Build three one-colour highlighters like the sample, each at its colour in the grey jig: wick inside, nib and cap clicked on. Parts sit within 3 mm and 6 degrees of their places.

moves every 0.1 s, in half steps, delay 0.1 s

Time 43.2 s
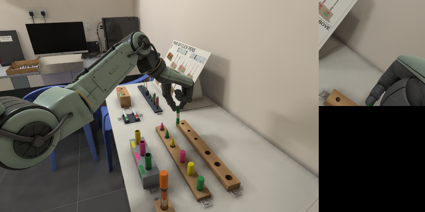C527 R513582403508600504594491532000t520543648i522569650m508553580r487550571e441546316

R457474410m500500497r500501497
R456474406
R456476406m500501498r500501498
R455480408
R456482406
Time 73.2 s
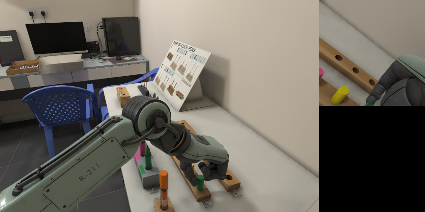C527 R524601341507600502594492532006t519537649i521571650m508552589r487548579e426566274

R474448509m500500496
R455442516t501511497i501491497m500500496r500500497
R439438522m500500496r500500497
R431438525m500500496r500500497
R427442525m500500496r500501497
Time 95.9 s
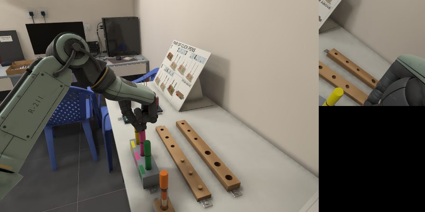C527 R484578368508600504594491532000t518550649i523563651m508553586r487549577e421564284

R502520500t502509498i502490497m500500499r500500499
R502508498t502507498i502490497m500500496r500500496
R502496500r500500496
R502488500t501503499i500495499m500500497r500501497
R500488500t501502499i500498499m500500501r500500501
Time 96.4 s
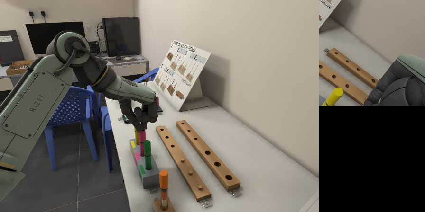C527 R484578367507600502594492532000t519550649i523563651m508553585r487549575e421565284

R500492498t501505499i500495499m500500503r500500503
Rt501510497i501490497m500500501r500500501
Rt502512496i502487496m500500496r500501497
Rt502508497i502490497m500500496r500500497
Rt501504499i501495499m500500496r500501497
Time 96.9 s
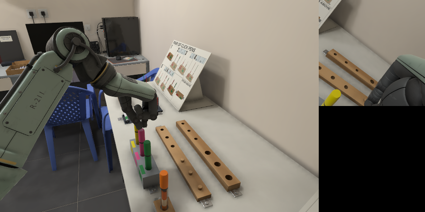C527 R485576367508600502594492532000t518550649i522563651m508553585r487549575e421564285

Rt501502499i500498499m500500501r500500501
R500496500t501501499i500501500m500500503r500500502
R500480500t501493500i499507501m500500505r500499504
R504462502t501481500i498518501m500500505r500499505
R512446504t500476500i497523499m500500505r500499505
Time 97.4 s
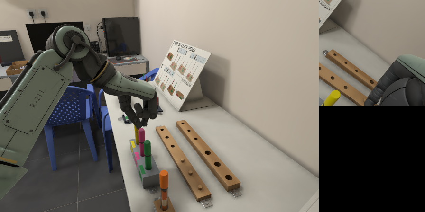C527 R485574367508600502594492532000t519548649i522565651m508553585r487549575e422564286

R522436507i498519499
R534438511
R540448514
R538466513500500500500
R528480509i500500499
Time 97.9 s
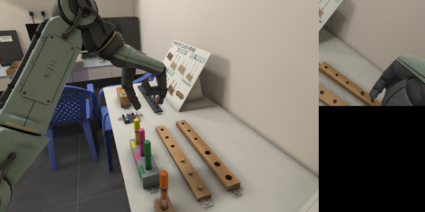C527 R491559370507600502594492532027t519524649i520589650m508553589r487548580e429559297

hold
R502498500
hold
hold
hold
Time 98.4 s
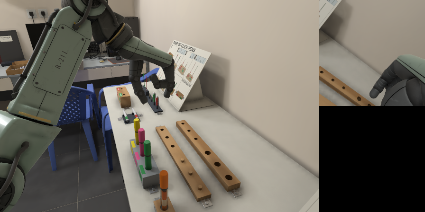C527 R495556371507600503594492532028t519524649i520588649m508553589r487548580e432558299

hold
hold
hold
hold
hold
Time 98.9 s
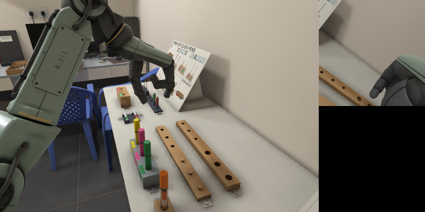C527 R495556371508600503594492532028t519524649i520588649m508553589r487548580e432558299

hold
hold
hold
hold
hold
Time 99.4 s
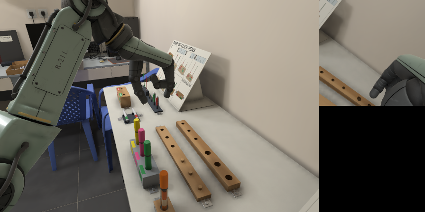C527 R495556371508600503594492532028t519524649i520588649m508553589r487548580e432558299

done
